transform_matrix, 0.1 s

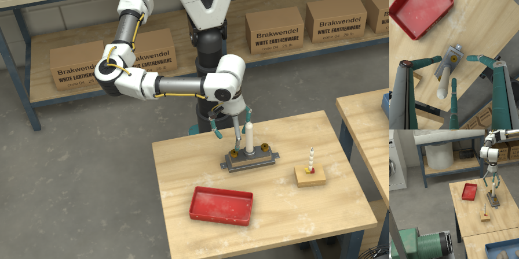R 500 -62 131, 0 0 -100, -100 7 0, 75, tips 0 -43 200, 38 22 200, -39 22 200. Camera 1693 -391 1519, -67 12 -73, 26 96 -8
matrix: -0.067 -0.998 -0.002 0.500 -0.998 0.067 -0.002 -0.062 0.002 0.002 -1.000 0.131; gripper: 0.075; thumb: 0.000 -0.043 0.200; index: 0.038 0.022 0.200; middle: -0.039 0.022 0.200

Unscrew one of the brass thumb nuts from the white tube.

matrix: -0.065 -0.998 0.002 0.499 -0.998 0.065 0.003 -0.061 -0.003 -0.002 -1.000 0.078; gripper: 0.053; thumb: 0.000 -0.031 0.200; index: 0.027 0.016 0.200; middle: -0.028 0.016 0.200
